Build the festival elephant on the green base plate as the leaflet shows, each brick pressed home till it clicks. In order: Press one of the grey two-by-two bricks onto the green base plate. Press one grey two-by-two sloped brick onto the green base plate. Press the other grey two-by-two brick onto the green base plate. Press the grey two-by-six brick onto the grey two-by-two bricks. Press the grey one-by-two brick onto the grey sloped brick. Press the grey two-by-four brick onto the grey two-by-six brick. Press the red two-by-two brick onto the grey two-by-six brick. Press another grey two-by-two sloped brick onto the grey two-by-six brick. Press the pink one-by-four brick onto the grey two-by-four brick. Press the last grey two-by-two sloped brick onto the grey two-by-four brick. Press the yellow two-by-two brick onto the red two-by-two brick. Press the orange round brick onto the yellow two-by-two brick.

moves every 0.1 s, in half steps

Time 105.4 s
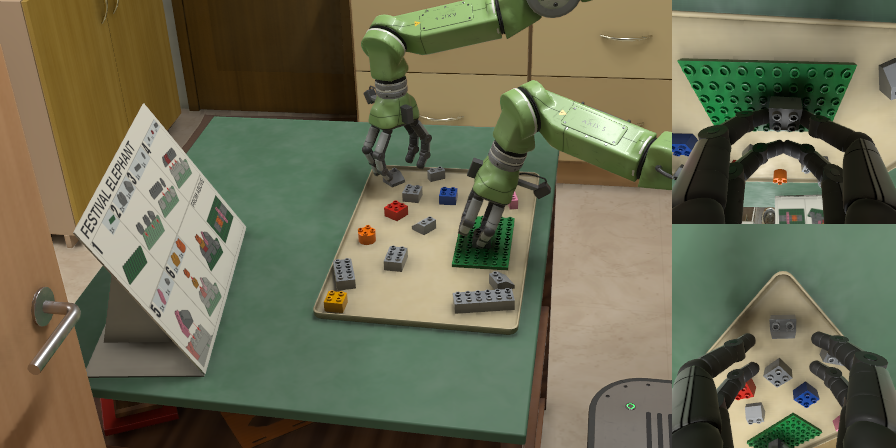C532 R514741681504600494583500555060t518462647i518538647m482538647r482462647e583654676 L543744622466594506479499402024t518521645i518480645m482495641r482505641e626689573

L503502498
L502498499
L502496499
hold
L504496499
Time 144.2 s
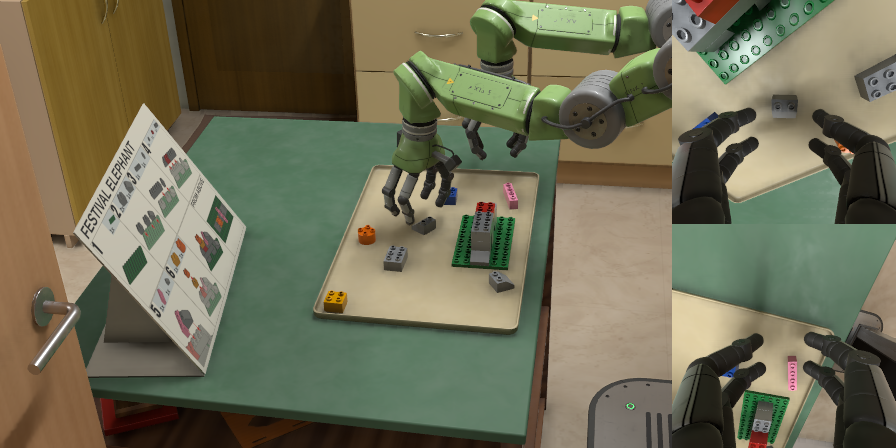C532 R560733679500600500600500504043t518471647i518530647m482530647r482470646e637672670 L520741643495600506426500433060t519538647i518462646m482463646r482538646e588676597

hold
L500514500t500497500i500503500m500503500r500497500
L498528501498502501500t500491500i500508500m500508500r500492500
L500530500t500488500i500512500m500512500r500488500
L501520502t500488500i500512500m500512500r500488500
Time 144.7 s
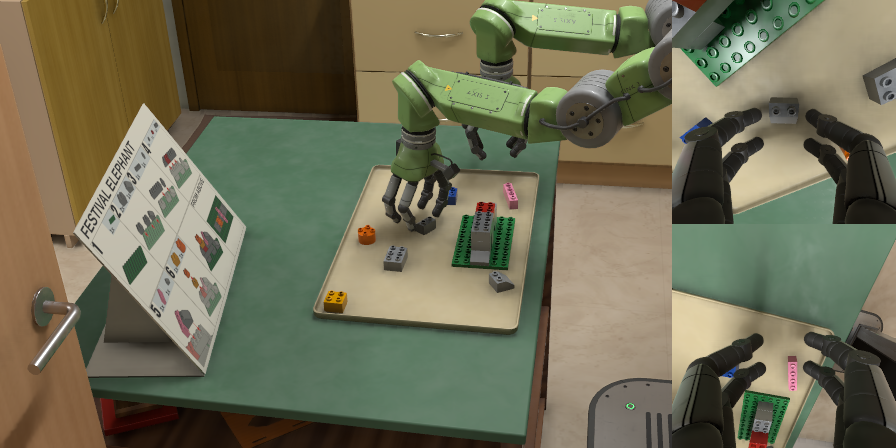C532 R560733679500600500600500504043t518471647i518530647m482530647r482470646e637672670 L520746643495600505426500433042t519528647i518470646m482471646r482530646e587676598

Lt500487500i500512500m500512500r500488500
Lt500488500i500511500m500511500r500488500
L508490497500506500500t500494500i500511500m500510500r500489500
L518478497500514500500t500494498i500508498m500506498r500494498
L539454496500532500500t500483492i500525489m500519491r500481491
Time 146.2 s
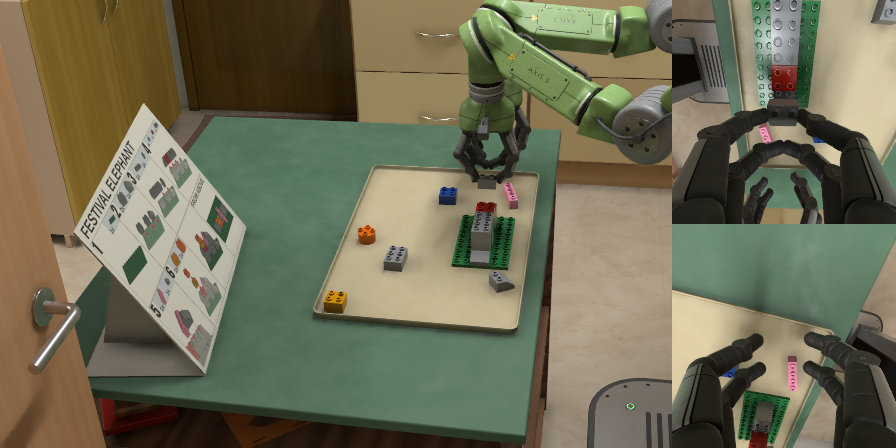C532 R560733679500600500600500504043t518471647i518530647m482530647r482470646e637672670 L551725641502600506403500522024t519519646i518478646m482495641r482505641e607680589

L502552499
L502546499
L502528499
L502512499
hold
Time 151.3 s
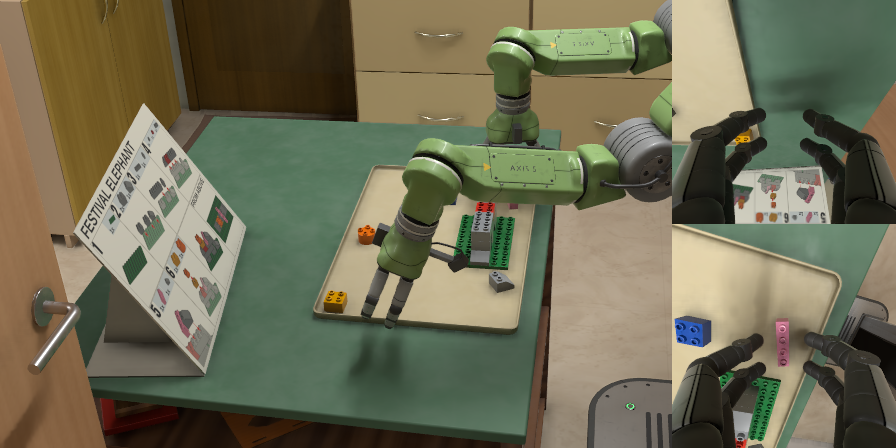C532 R565741660500600500600500505043t518471647i518530647m482530647r482470646e642675668 L502733559466594509474500403039t519527647i518473647m482473646r482527646e599682567

L501498502
R500502500t500503500i500497500m500497500r500502500
R498514501t500509500i500492500m500491500r500508500
R500528503500498500500t500512500i500488500m500487500r500511500
R500528503t500512500i500488500m500487500r500511500
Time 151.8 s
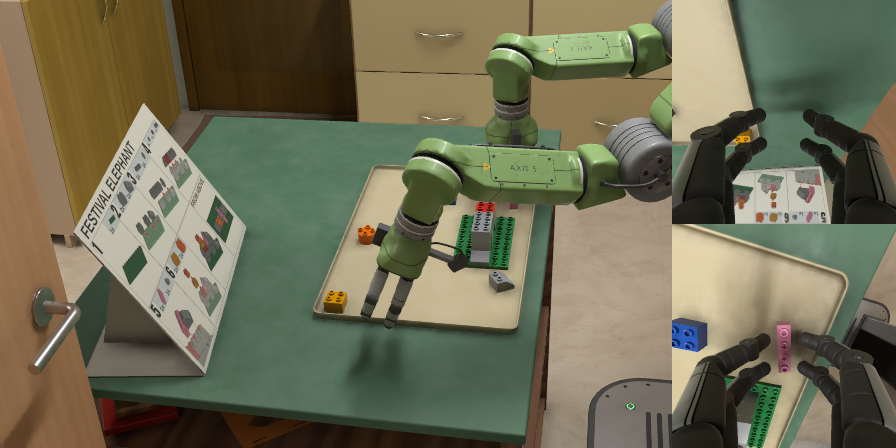C532 R565745660501600500600499506025t518480647i518522647m482521647r482478646e641676668 L502733559466594509474500403039t519527647i518473647m482473646r482527646e599682567

R501520502t500511500i500488500m500487500r500511500
R501508502t500505500i500495500m500494500r500510500
Rt500504500i500495500m500495499r500504500
R503492500t500502499i500498499r500501500
R502478496500496500500t500512495i500483493m500482492r500515493
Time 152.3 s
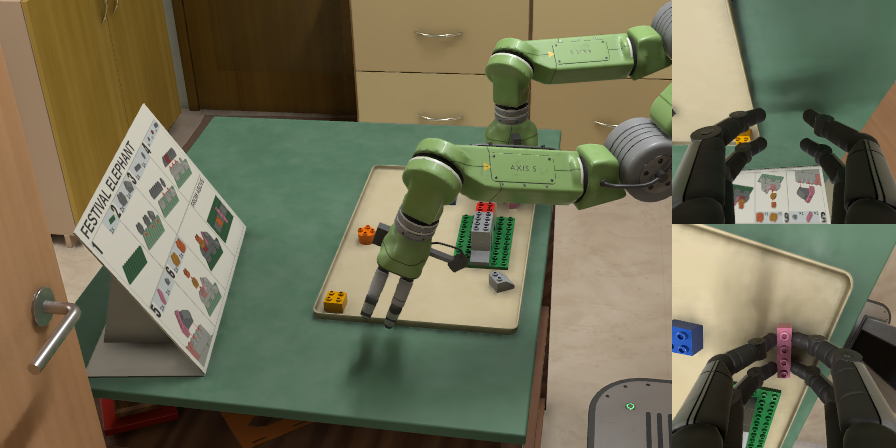C532 R564745660500600500600500506013t518487647i518515647m482514647r482485647e641677668 L502733559466594509474500403039t519527647i518473647m482473646r482527646e599682567

R494446482500482500500t500521489i500471484m500470484r500528485
R484420464498466501500t500524487i500466481m500467481r500533481
R472412441498446501500i500468482r500531483
R467424423500432500500r500531483
R461450415500422500500i500468482r500531482
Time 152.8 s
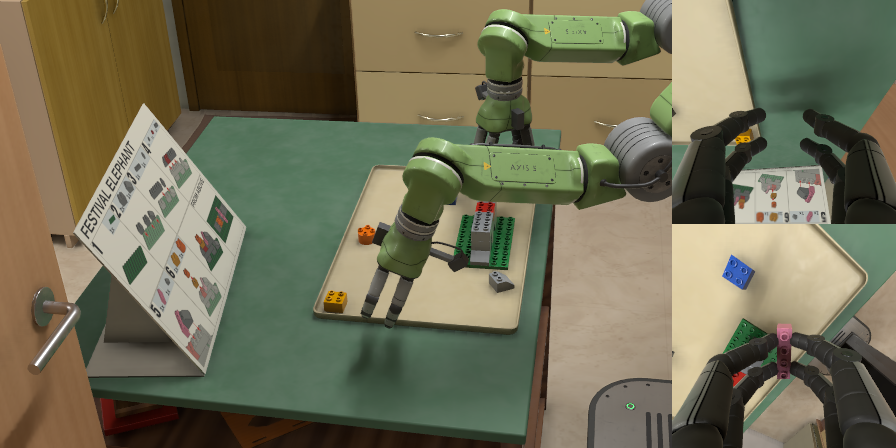C532 R558727647500600500589500546009t518488646i518513646m482512646r482487646e635671666 L502733559466594509474500403039t519527647i518473647m482473646r482527646e599682567

R461478415499420498500
R461494415497420500500
R464498415497420500500
R466500421498424501500
R470504431498434501500
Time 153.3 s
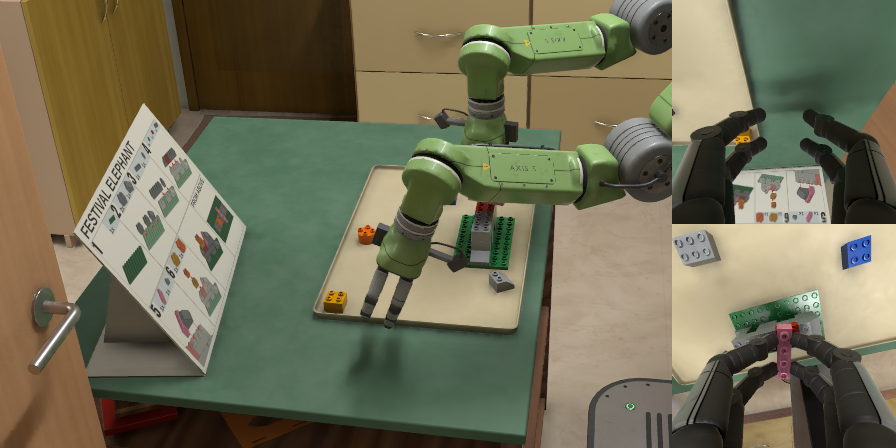C532 R549726625501600500538499592009t518488646i518513646m482512646r482487646e620666657 L502733559466594509474500403039t519527647i518473647m482473646r482527646e599682567

R479510451498454501500
R490514473498474501500
R497512492
R500504500
R502500503498500501500
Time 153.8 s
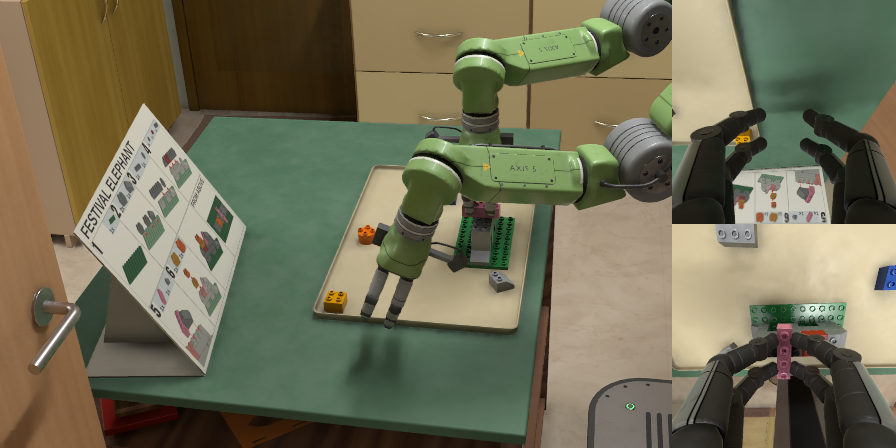C532 R546728620501600500522500598009t518488646i518513646m482512646r482487646e616665653 L502733559466594509474500403039t519527647i518473647m482473646r482527646e599682567

hold
hold
R504500499501496502500
R506502498502492503500
hold
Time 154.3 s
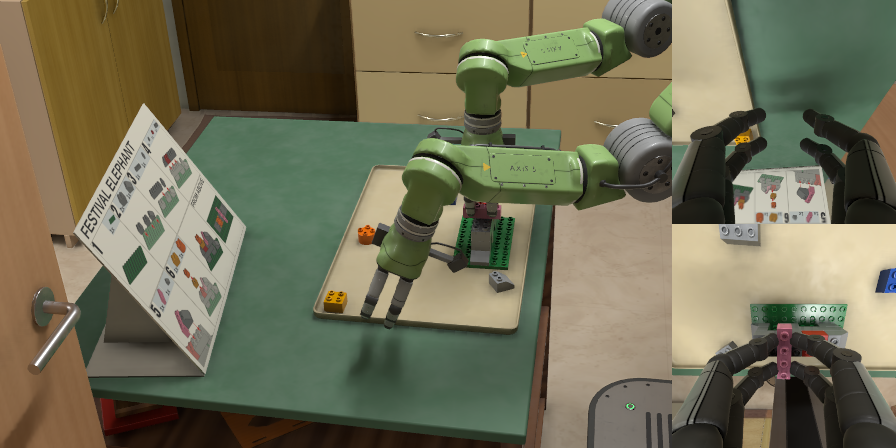C532 R547729620499600501518500598009t518488646i518513646m482512646r482487646e616665653 L502733559466594509474500403039t519527647i518473647m482473646r482527646e599682567

hold
R504502502
R502508503i500467481m500467481r500532482
R501514502
R501516502
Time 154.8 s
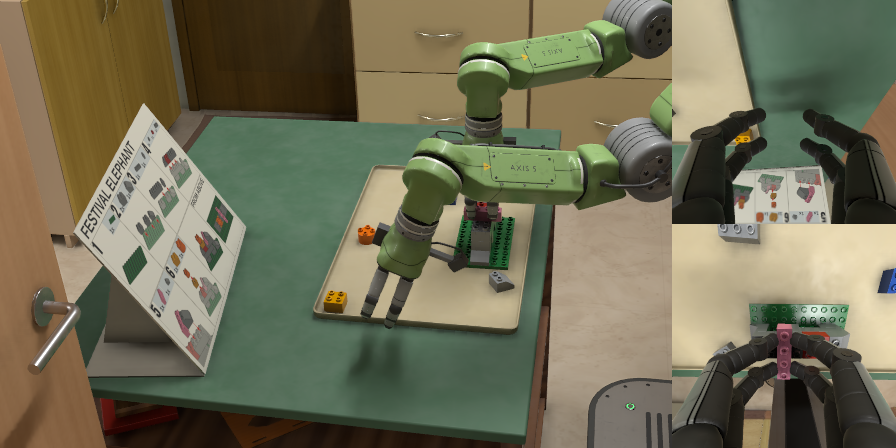C532 R547731620499600501518500598009t518488646i518513646m482512646r482487646e617666653 L502733559466594509474500403039t519527647i518473647m482473646r482527646e599682567

R503522500
R501526502
R501528502t500524487i500466480m500465479r500532481
Ri500465479m500464478r500533480
Rt500525486i500464478m500463477r500534480
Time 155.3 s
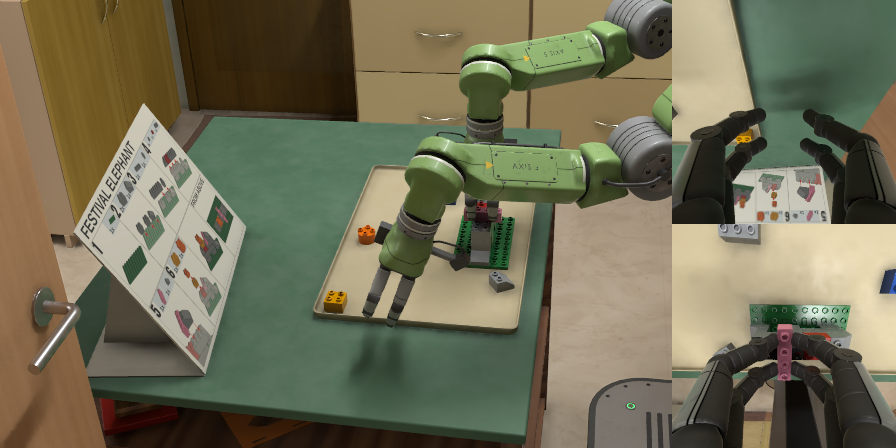C532 R547731620498600500518500598009t518489646i518514646m482512646r482487645e616666653 L503733559466594509474500403039t519527647i518473647m482473646r482527646e599682567

Rt500526485i500463477m500462476r500535479
R502524503t500520490i500470485m500470484r500528486
R502514503t500507497i500489496m500489496r500510496
R502502503t500499500i500500501m500500501r500500501
R501500502t500499500i500501500m500501500r500499500
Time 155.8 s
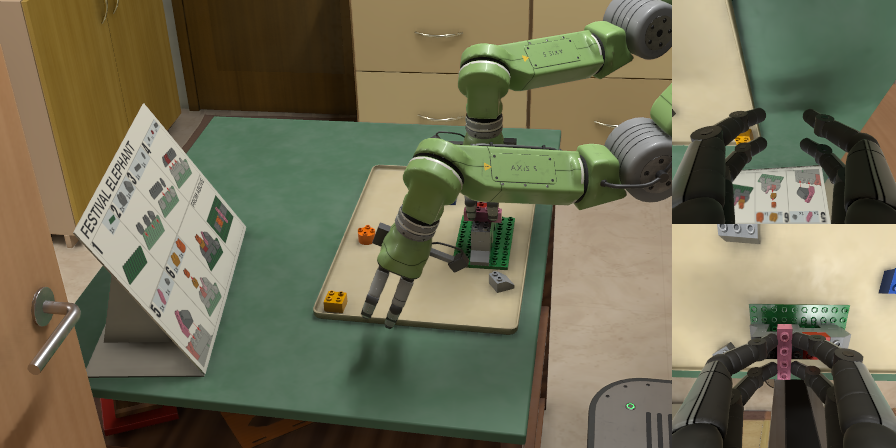C532 R547731620499600501518500598012t518487646i518515646m482514647r482486646e617666653 L502733559466594509474500403039t519527647i518473647m482473646r482527646e598682567

R501498502t500499500i500501500m500501500r500499500
Rt500498499i500502499m500502499r500499499
R504494502t500494500i500505500m500506500r500495500
R504486499500498500500t500486500i500513500m500513500r500487500
R504474495500496500500t500483501i500516500m500517500r500481500e498482497 Le498502501
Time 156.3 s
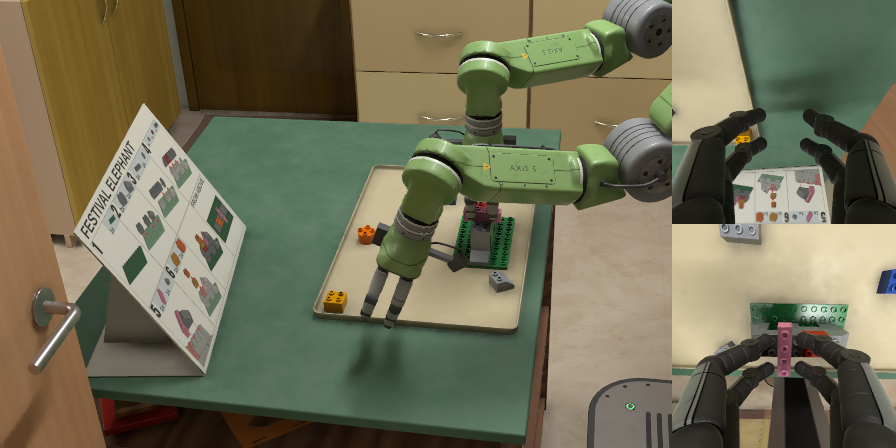C532 R547729619499600501517500598030t518477646i518523646m482522647r482478646e617666653 L502733559466594509474500403039t519527647i518473647m482473646r482527646e599682567

R508456480499488496500t500482501i500518500m500518500r500480501
R515442460499476491500i500511500r500488500
R520454432498462484500
R526484413499452478500i500502500r500498500
R528524409502450476500
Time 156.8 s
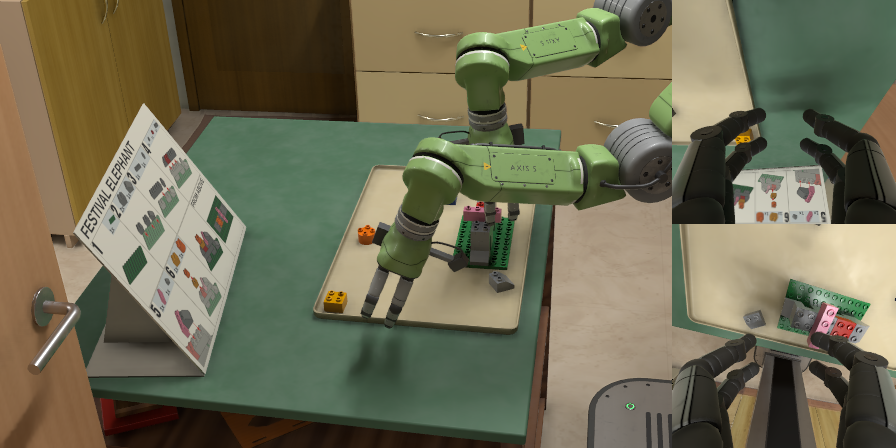C532 R551721604511599502488499599058t518463647i518537646m482537646r482462646e611657646 L502733559466594509474500403039t519527647i518473647m482473646r482527646e599683567

R524556416502454479500
R518580443499468486500
R512586469500482493500
R507568490499492498500e490530485 Le497498500
R502540499e498524497
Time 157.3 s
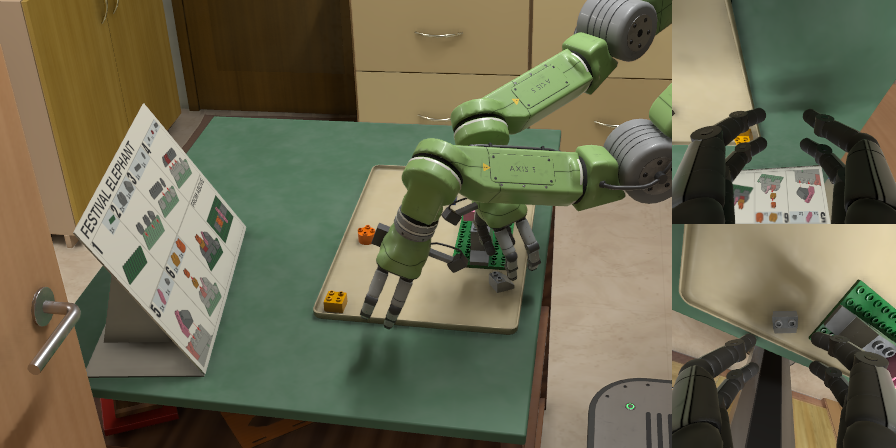C532 R555739593520598507467500594058t518463647i518537646m482537646r482462646e602658634 L502733559466594509474500403039t519527647i518473647m482473646r482527646e599683568

R502516503e501516502
hold
hold
R501500502
hold
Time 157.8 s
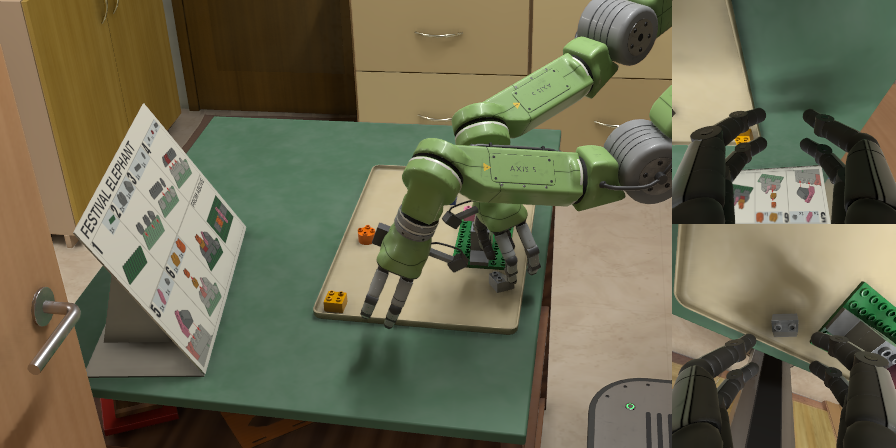C532 R555740593520598507467500595058t518463647i518537646m482537646r482462646e603660634 L502733559466594509474500403039t519527647i518473647m482473646r482527646e599683567

hold
hold
R502498503
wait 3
R502516503t500506500i500495500m500495500r500506500 Lt500498500i500503500m500503500r500498500
R502530503t500511500i500489500m500489500r500511500 Lt500493498i500509498m500509498r500491498
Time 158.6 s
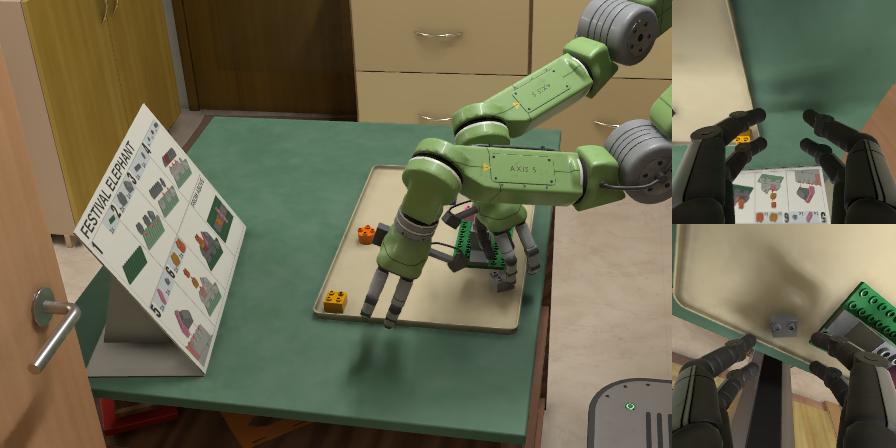C532 R555741594520598507467500595057t518464647i518537646m482537646r482463646e602660634 L502733559466594509474500403038t519527647i518473647m482473646r482527646e599683567

R502530503t500512500i500488500m500488500r500512500 Lt500498499i500504499m500503499r500497499
R501518502501500502500t500513500i500488500m500488500r500512500 Lt500501500i500499500m500499500r500501500
R503510500t500513500i500488500m500488500r500512500 Lr500504501
R503500500500502500500t500508500i500489500m500488500r500512500 L502498503m500497501
R502490503500506500500t501505498i500493498m500494498r500506498 L499498508
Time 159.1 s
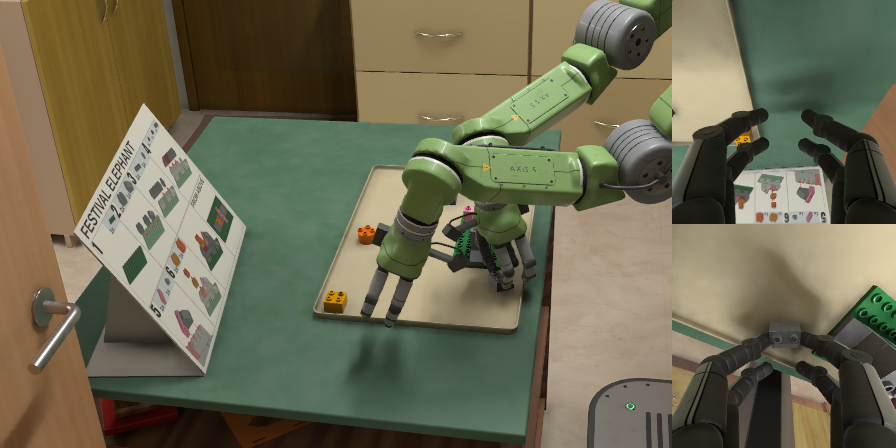C532 R555746594520598507468499595028t518480648i518524647m482519647r482480647e602661633 L502733559466594509474500403035t519526646i518475646m482475646r482525646e599683568

R500476507500516500500t501516492i500476490m500481491r500519491 L488502518
R497446512498536501500t500527486i500463479m500470482r500530482 L469508539
R491418519498558501500t500530484i500459476m500469480r500531481 L450512561
R489400523500574500500t500532484i500457476m500476486r500524486 L436514578500500500500
R489398525502582499500m500477487r500523487 L431516586
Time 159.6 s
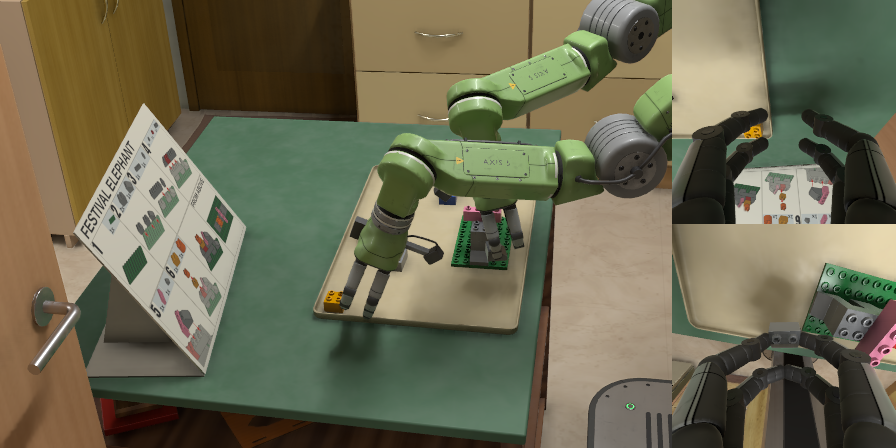C532 R553731597520598499505500600025t519481646i518522646m482505639r482495639e605661640 L492736570467594509474500403035t519526646i518475646m482475646r482526646e590681570

R489412525502584499500t500531484 L435516584
R489434525499586498500 L442514574
R490462524499586498500 L460508551
R490484524502586499500 L479502530
R490496524502584499500 L494500512
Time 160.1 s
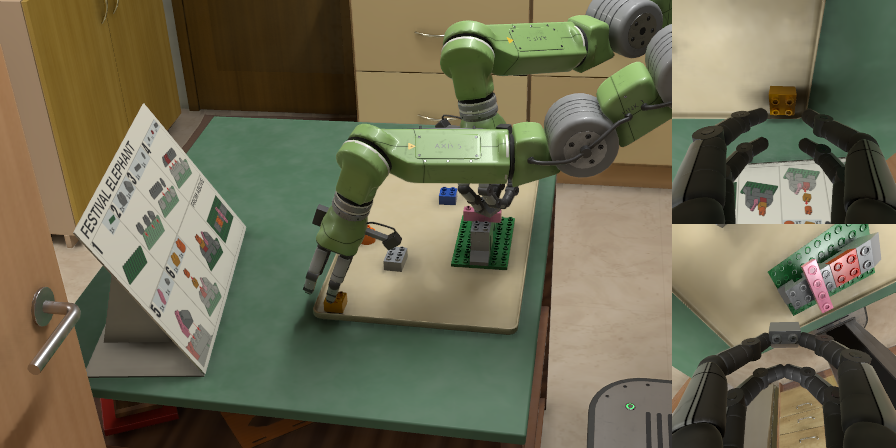C532 R549716602514598485572500569025t519481646i518522646m482505641r482495640e609663648 L479740585467594509474500403035t519526646i518475646m482475646r482526646e577675575

R492500523500584500500 L500498503500500500500
R491500526500584500500
R490500524500584500500
R491504521500580500500
R492514520500570500500
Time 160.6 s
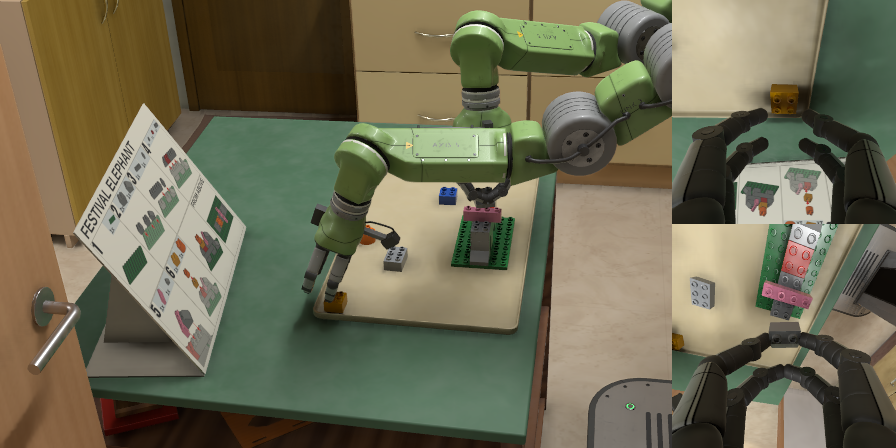C532 R546717608500598479600500503025t519481646i518522646m482505641r482495640e614671653 L479740586467594509474500403035t519526646i518475646m482475646r482526646e576674576

R496536515500548500500
R499552508500528500500
R500548503
R501532502
R503516500500500503500
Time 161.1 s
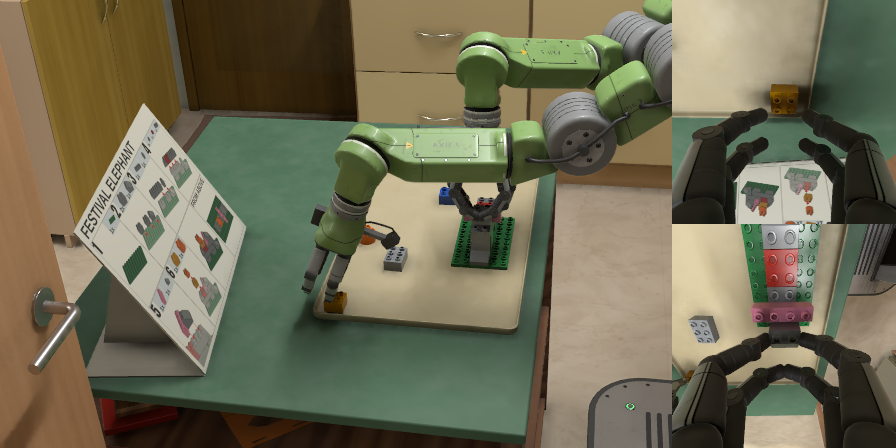C532 R545727610496598480598500478025t519481646i518522646m482505641r482495640e617676654 L479740586467594509474500403035t519526646i518475646m482475646r482526646e576674576

hold
Ri501458476
Ri501458476
Ri501458476
Ri501458476
Ri502458476
Ri502458476
Ri502458476
Rt499531485i502458476
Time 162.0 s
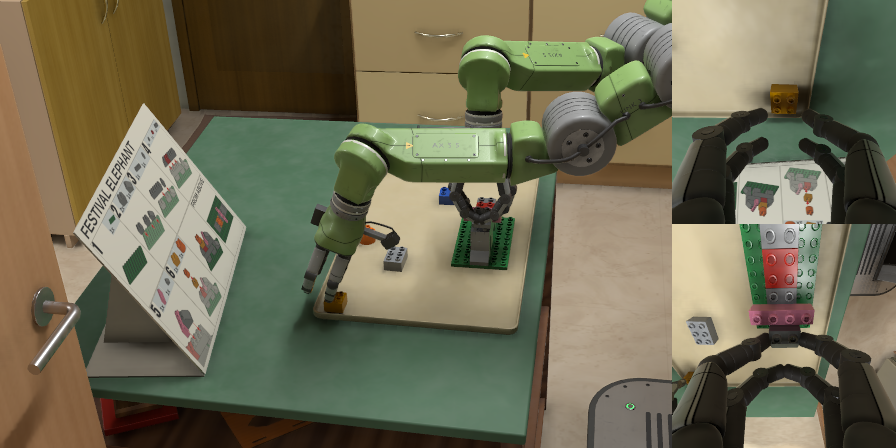C532 R545728610495598480598501478025t519481646i518522646m482505641r482495640e618676654 L479740586467594509474500403035t519526646i518475646m482475646r482526646e576674576

Ri502458476
Ri502457476
R500498503499500498500i502457476 L502500503
R498500504498498497500i502457476 L504502502
R498502504496498498500i502457476 L504508502
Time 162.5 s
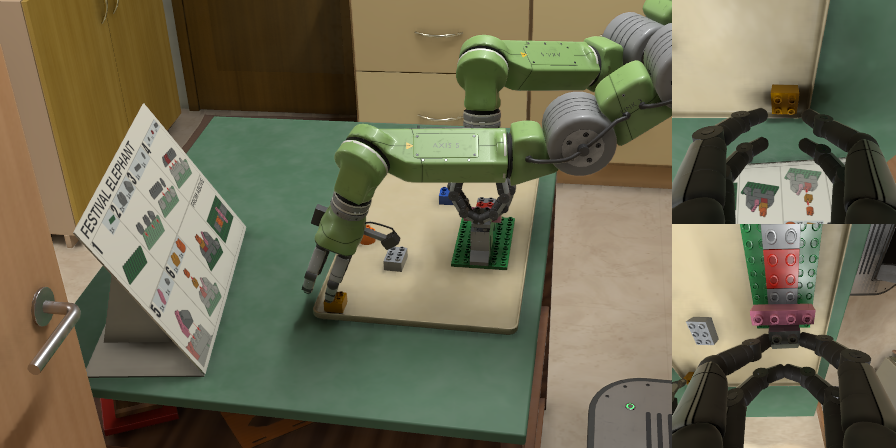C532 R544728610496598479598500479025t517481646i518522646m482505641r482495640e617676654 L479740586467594509474500403035t519526646i518475646m482475646r482526646e577674576

R501504504i502457476 L505514504
R502504503499500498500i502457476 L505516504
R504504502i502457476 L504516502
R503508500i502457476 L503514500
R503514500i502457476 L503510500
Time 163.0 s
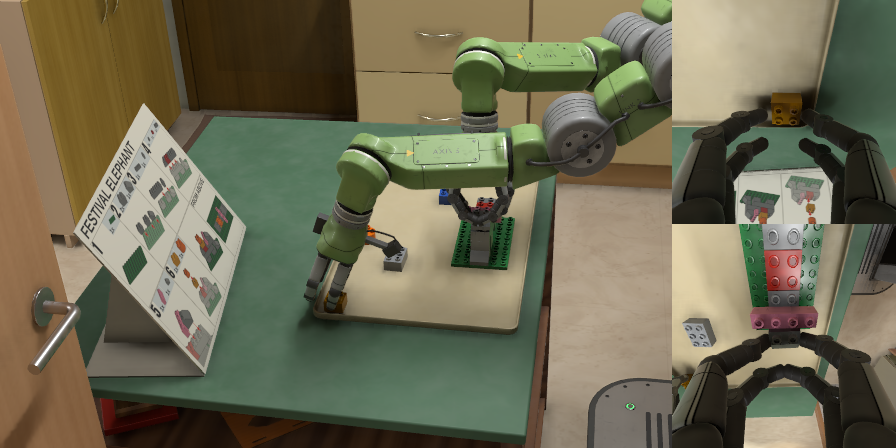C532 R544729610497597478598498479025t517481646i518522646m482505641r482495640e616676655 L479744586467594509474500403035t519526646i518475646m482475646r482526646e576675576

R503522500i502457476 L501504502501500502500
R503528500i502457476 L501500502
R504526502t501530485i501457476
R504526502
hold
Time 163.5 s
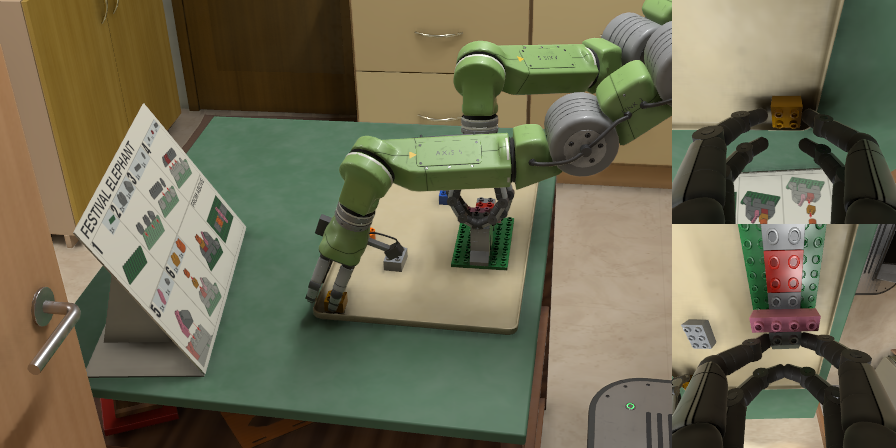C532 R544730610496597478598499479025t518482646i518522646m482505641r482495640e616676655 L480745586467594509474500403035t519526646i518475646m482475646r482526646e577675576

hold
hold
hold
hold
L497500500
hold
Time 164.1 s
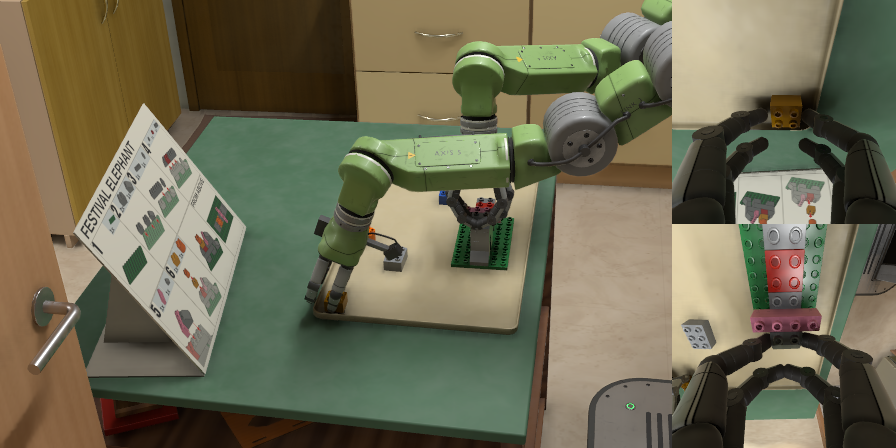C532 R544730610497598478598499479025t518483645i518523646m482505641r482495640e616676654 L479745586467594509474500403035t519526646i518475646m482475646r482526646e576675576

hold
hold
R507512503t500523490i500466485m500482490r500518490 L501502502499498498500t500498500i500502500m500502500r500498500
R506502501t500508497i500487497m500493497r500506497 L501502502499496498500t500492500i500508500m500508500r500493500
R506500501t500500499i500500501m500501500r500499500 Lt500489500i500511500m500511500r500489500
R506498501t500499500i500501500 Lt500498499i500504499m500504499r500496499
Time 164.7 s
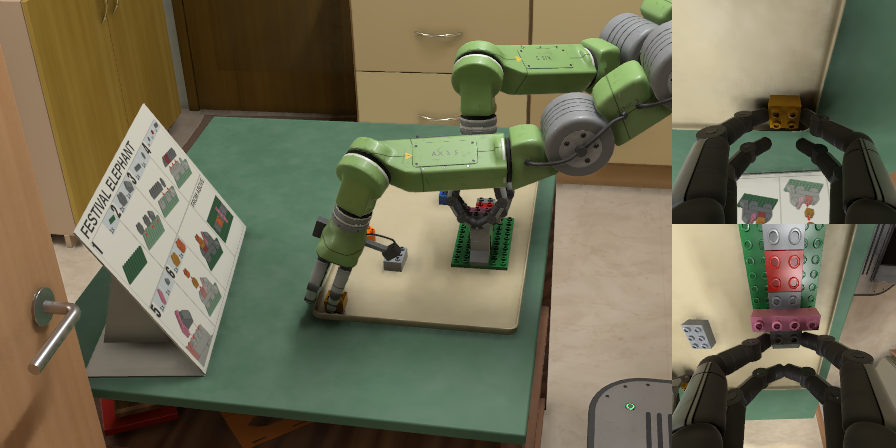C532 R544730610497598478598498479027t518481646i518524646m482506641r482494641e616676655 L479746586467594508476500403028t519522647i518478647m482480646r482520646e576675576

R506496501t500499500i500501500m500502500r500499500 Lt500489495i500519492m500516493r500484493
R503494500t500499500i500502500m500502500r500499500 L507496503t500478489i500534482m500528484r500472485
R503486500t500495500i500505500m500508502r500492502 L512490506498504501500t500471485i500540477m500534479r500467480
R502476503t500487500i500512500m500519504r500481504 L522478514500512500500t500472486i500538479m500523486r500478487
R507462510t500483500i500516500m500526504r500474504 L551456533500532500500t500470486i500540478m500523487r500477487
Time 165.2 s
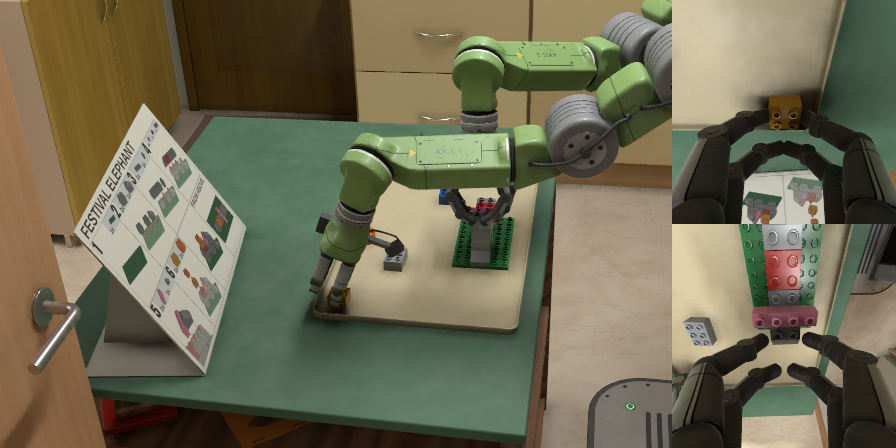C532 R544728610497597478598498479039t518474646i518529647m482514643r482486643e616676655 L481744587468594509473500404025t519521645i518480645m482495639r482505640e578676576

R516456523t500488500i500512500m500523503r500478503 L578432550500550500500
R537466548i500505500r500485501 L603418564500562500500
R556484575i500499500m500507501r500492501 L613410572500570500500
R569496596 L616412576502574499500
R576500606m500502500 L614422576502574499500e543502506
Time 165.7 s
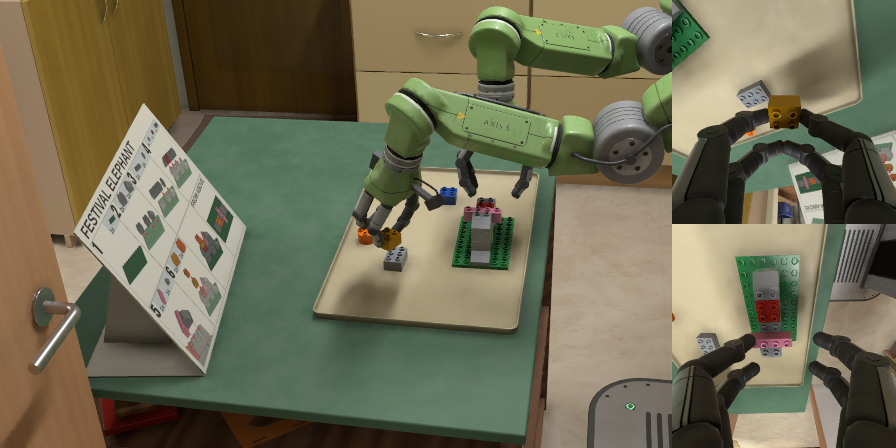C532 R554721624497597477598499479061t518462646i518539647m482537647r482463646e628677662 L505724604476594524428499431025t519520645i518480646m482495641r482505641e596680577

R577502610 L614444576500574497500e540504508
R575506608m500501500 L612470574500574497500
R572522601 L612488574500574497500
R566538588 L612498574500574497500
R547538562 L606510569500570497500
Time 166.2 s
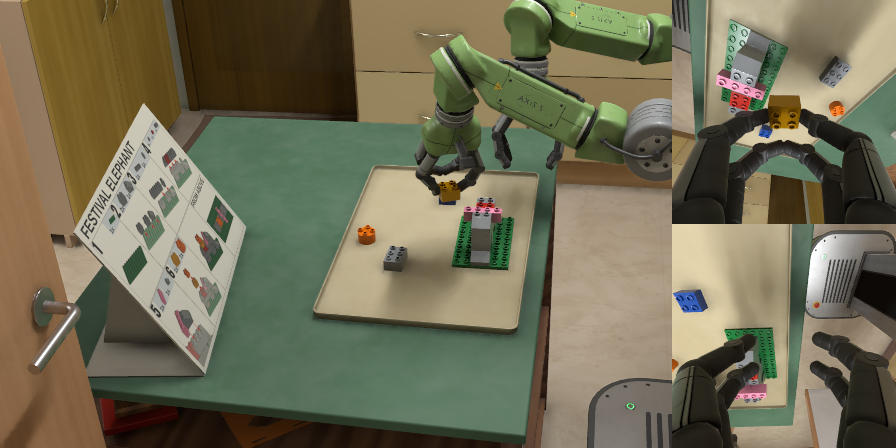C532 R572725650497597477598498479060t518462646i518538647m482538647r482462647e650678669 L534716623495594534401499488025t519520645i518480646m482495641r482505641e607681579

R526530536 L594524563500562497500
R510518515 L566542544500544497500
L537554525500524497500
L516546508502510499500
L506528501
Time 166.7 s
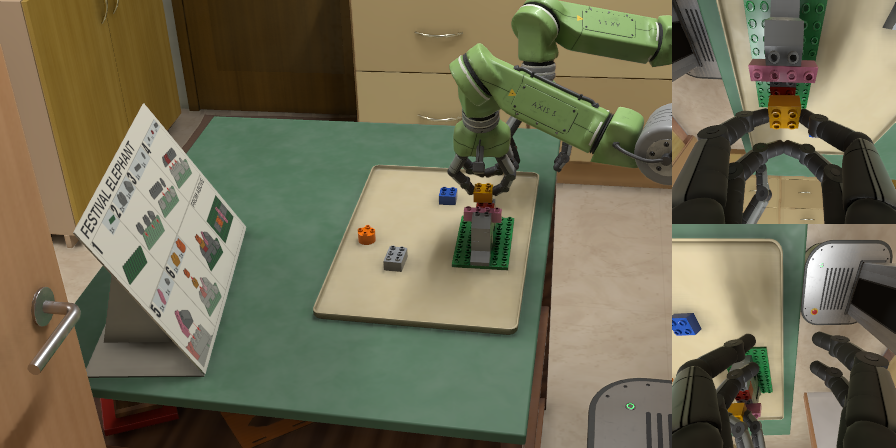C532 R575729655497597478598498479060t518462646i518538647m482538647r482462647e653678669 L549726633508594533402500521025t519520645i518480646m482495641r482505641e612684579

L502510499
hold
hold
hold
L504504502
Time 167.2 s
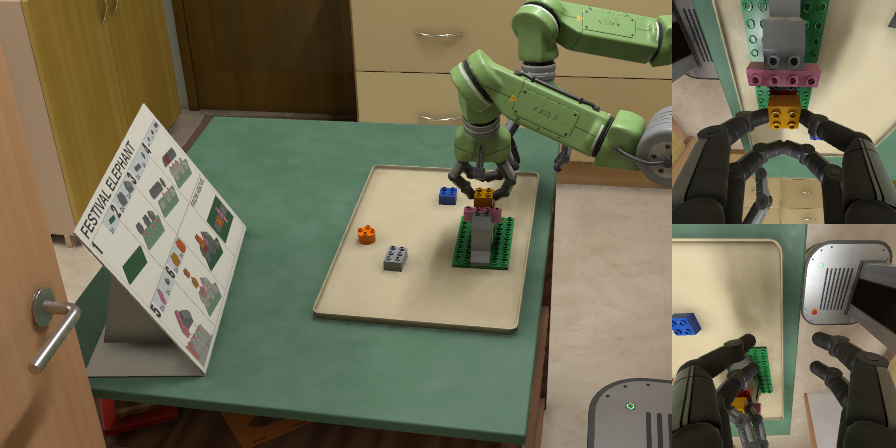C532 R575729655497597478598498479060t518462646i518538647m482538647r482462647e653678669 L549727633507594533402500521025t519520645i518480646m482495641r482505641e612684579

L507508503
L506508501500502503500
L503504500
L502504499500500500500
L502506499
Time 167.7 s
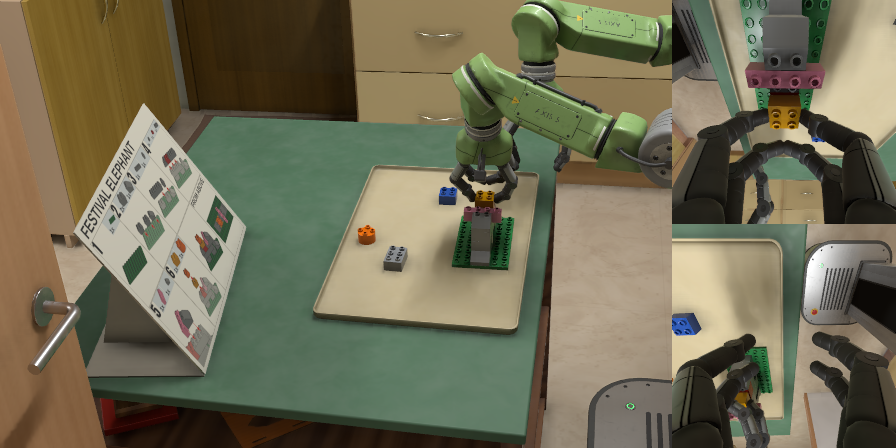C532 R575729655497597478598498479060t518462646i518538647m482538647r482462647e653678669 L550729633507594533402500522025t519520645i518480646m482495641r482505641e613685579

L502512499
L502518499
L502524499
L502528499
L502528499
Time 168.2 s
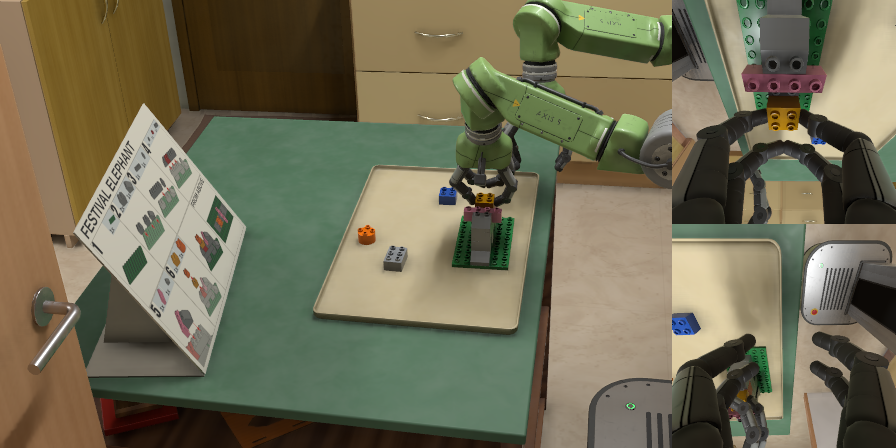C532 R576728655497597478598498479060t518462646i518538647m482538647r482462647e653678669 L550730633506594533402499522024t519519645i518479645m482495641r482505641e613685579

hold
hold
L503514498t500479491i500533486m500518490r500482490
L504504499t500493498i500513497m500507497r500494497
L503502500t500501500i500500501m500499500r500501500
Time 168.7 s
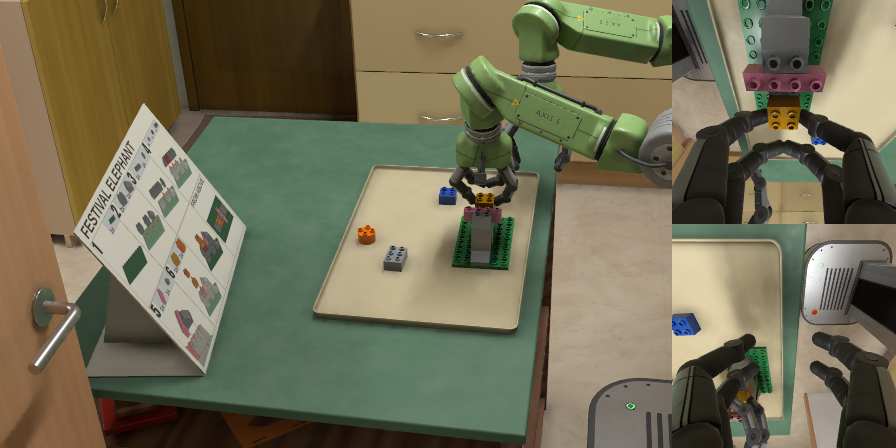C532 R575729655497597478598498479060t518462646i518538647m482538647r482462647e653678669 L550730633507594533402500522026t519520645i518478645m482495641r482506641e613685579

L502500499i500499500
R502498499 L503498498t500501500i500499500m500498500r500501500
L504496499t500502500i500499500m500498500r500501500
L503488500t500506500i500495500m500492501r500508501
L496478501500498500500t500514501i500488501m500479504r500521504
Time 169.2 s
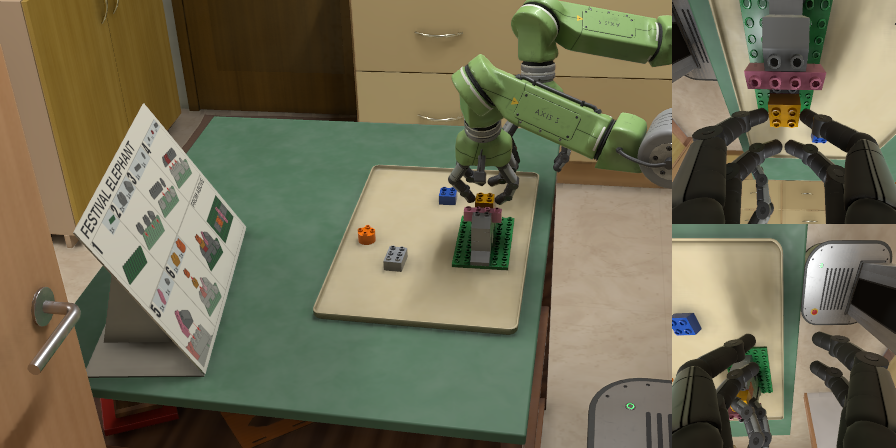C532 R575729655497597478598498479060t518462646i518538647m482538647r482462647e653678669 L550729633507594533402500522035t519525645i518474646m482489642r482511642e613685579

L476458500500490500500t500517501i500485501m500474505r500526505
L452444502500480500500t500511501i500490501m500478504r500522504
L422450504500468500500t500503501m500487502r500513502
L400472508500458500500t500499500m500494500r500507500
L385492508501454502500m500497500
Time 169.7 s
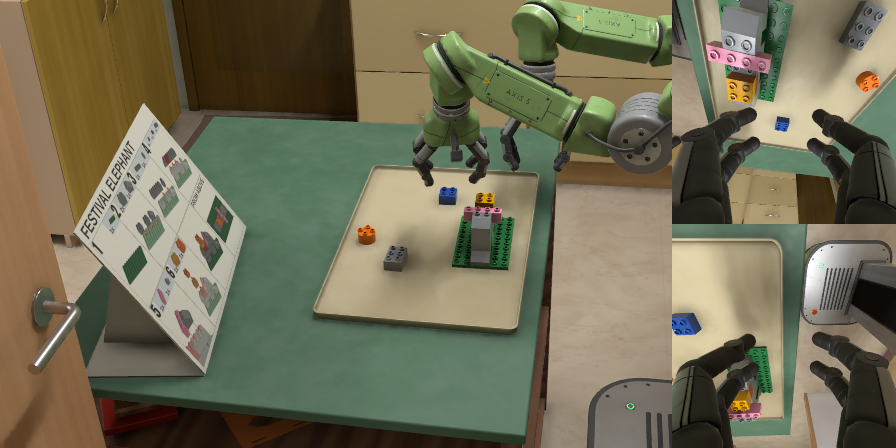C532 R575729655497597478598498479060t518462646i518538647m482538647r482462647e653678669 L531719635499594534400500497059t519538647i518462647m482464647r482536647e602680583

L383508508501452502500m500498500r500502500
L383536508501452502500
L385564508501452502500
L394582507500454503500
L405582504500458503500
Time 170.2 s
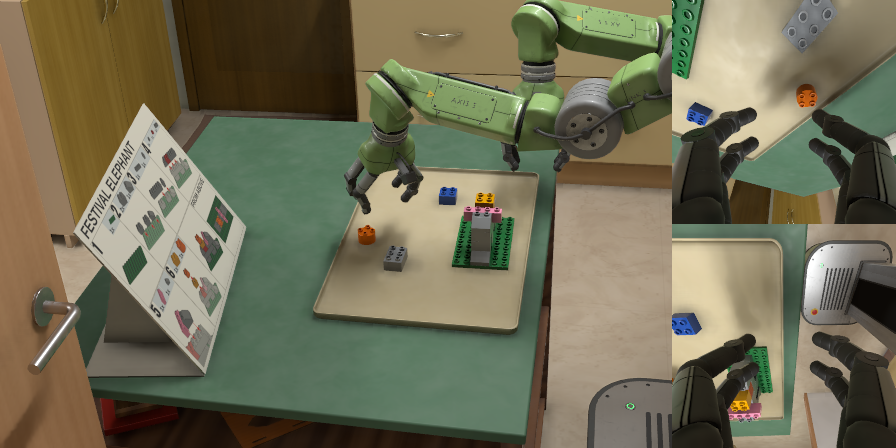C532 R575729655497597478598498479060t518462646i518538647m482538647r482462647e653678669 L502733637487594531410501457059t519537646i518462647m482463647r482538647e584676589

L434562503500470503500
L464536501500484503500
L488514501
L499504498501498504500
hold
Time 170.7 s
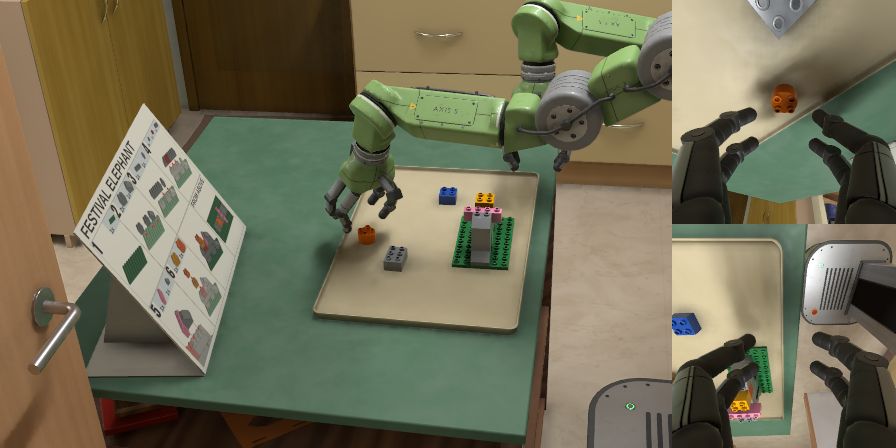C532 R575729655497597478598498479060t518462646i518538647m482538647r482462647e654678669 L494739637482594530415500448059t519537646i518462647m482463647r482538647e577673591

hold
L502516499t500497500i500503500m500503500r500497500
L503532498498498501500t500492500i500509500m500508500r500492500
L503534498t500488500i500512499m500512500r500488500
L503520500t500488500i500513499m500512500r500488500
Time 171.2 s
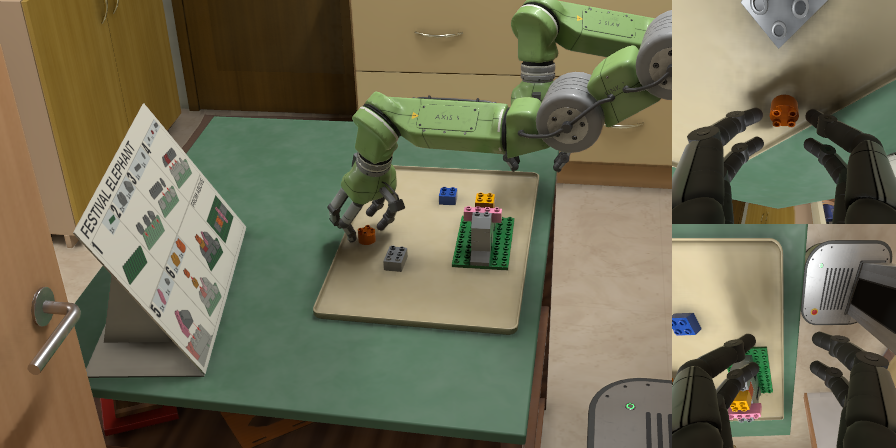C532 R575729655497597478598498479060t518462646i518538647m482538647r482462647e653678669 L494745637482594529415500447041t519528647i518471647m482471647r482530647e578674591

Lt500488500i500513500m500512500r500488500
L504500499t500488500i500512500m500512500r500488500
L510492497500504500500t500498499i500503499m500504499r500496499
L525480497500510500500t500488495i500519492m500517493r500483493
L551452495500520500500t500477489i500534482m500529484r500471484
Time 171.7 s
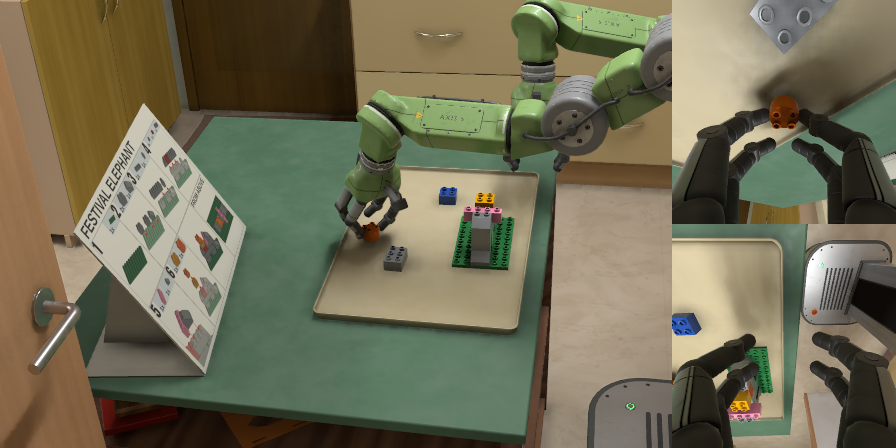C532 R575729655497597478598498479060t518462646i518538647m482538647r482462647e653678669 L498743636483594530413499451026t519521646i518479646m482488644r482513644e579675591

L583428495500532500500t500471485i500540477m500535479r500465479
L605412491499542498500i500539478m500523486r500477486
L616408490499548498500t500469485i500541478m500523487r500477487
L619416491500548497500i500541477m500523486e559512480
L620432492500548497500e554512483
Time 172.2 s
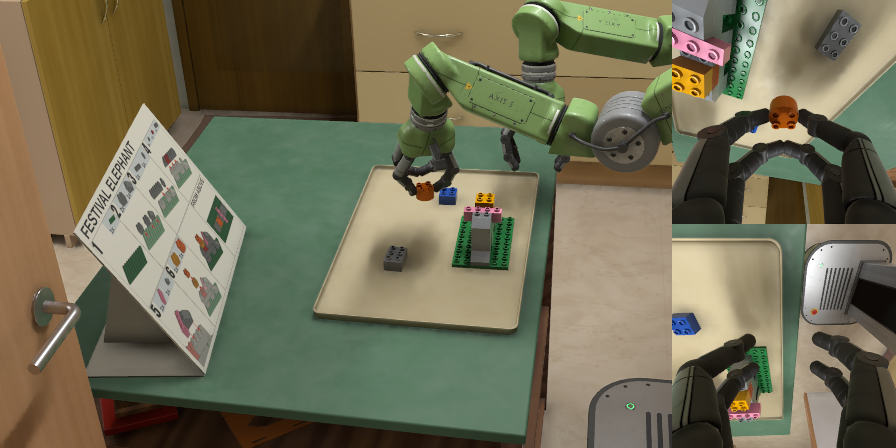C532 R575729655497597478598498479060t518462646i518538647m482538647r482462647e653678669 L525722635494594534401499486024t519520646i518479646m482495640r482505640e597680585

L617460492499550496500e554510483
L611484494498548497500
L594510494498540497500
L571522496500530497500
L540524498500518497500
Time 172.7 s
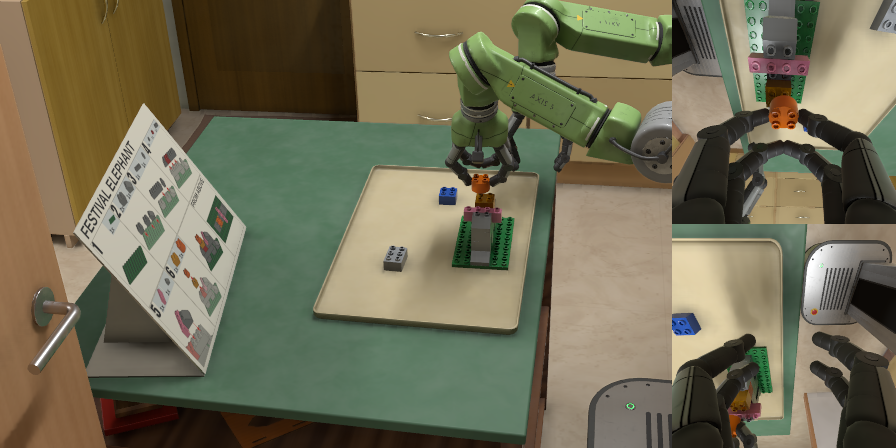C532 R575729655497597478598498479060t518462646i518538647m482538647r482462647e653678669 L549721633506594533402499520024t519520646i518479646m482495640r482505641e610683580

L516518498
L504512499
hold
hold
hold
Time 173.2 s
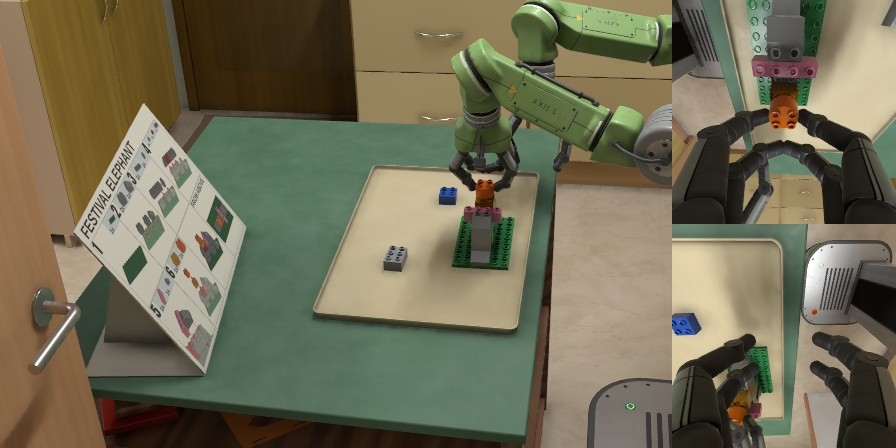C532 R575729655497597478598498479060t518462646i518538647m482538647r482462647e653678669 L550723633507594532402500521024t519520646i518479646m482495640r482505641e612684580

hold
hold
hold
L503498498
hold
hold
